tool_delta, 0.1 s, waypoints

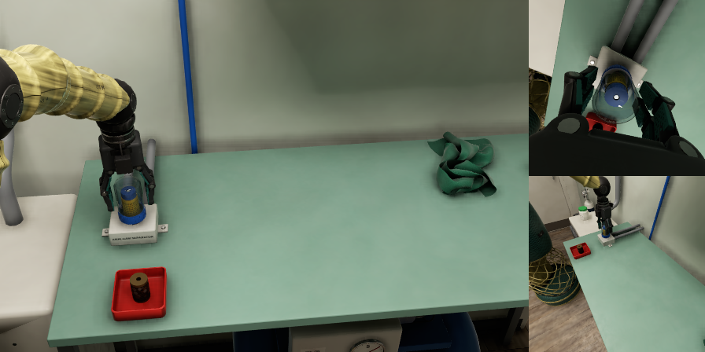R -287 822 998, 0 100 0, 97 0 26, 70. Camera 1824, 0 61 79, 100 0 0

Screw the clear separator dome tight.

R500500500500501500500
